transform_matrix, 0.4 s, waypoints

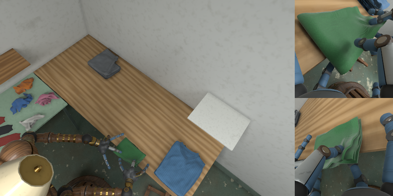R 543 -139 842, 72 45 -52, -45 -26 -85, 7, tips 0 -13 181, 115 0 177, 0 14 181, -115 0 177. L 526 29 807, 41 -78 -47, 3 -50 86, 76, tips 0 48 179, 146 0 157, 0 -47 179, -146 0 157. Base. Camera 295 -377 2520, 40 29 -87, 66 -75 6
right matrix: 0.522 -0.454 0.722 0.543 -0.853 -0.263 0.451 -0.139 -0.015 -0.851 -0.525 0.842; gripper: 0.007; thumb: 0.000 -0.013 0.181; index: 0.115 0.000 0.177; middle: 0.000 0.014 0.181; ring: -0.115 0.000 0.177
left matrix: 0.911 0.033 0.411 0.526 0.371 -0.504 -0.780 0.029 0.182 0.863 -0.471 0.807; gripper: 0.076; thumb: 0.000 0.048 0.179; index: 0.146 0.000 0.157; middle: 0.000 -0.047 0.179; ring: -0.146 0.000 0.157
base: 0.000 0.000 0.000

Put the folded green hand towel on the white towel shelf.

right matrix: 0.517 -0.444 0.732 0.543 -0.856 -0.263 0.445 -0.139 -0.006 -0.857 -0.516 0.841; gripper: 0.000; thumb: 0.000 -0.002 0.174; index: 0.116 0.000 0.176; middle: 0.000 0.000 0.173; ring: -0.116 0.000 0.176
left matrix: 0.911 0.038 0.411 0.533 0.372 -0.508 -0.777 0.014 0.180 0.860 -0.477 0.819; index: 0.146 0.000 0.158; middle: 0.000 -0.048 0.179
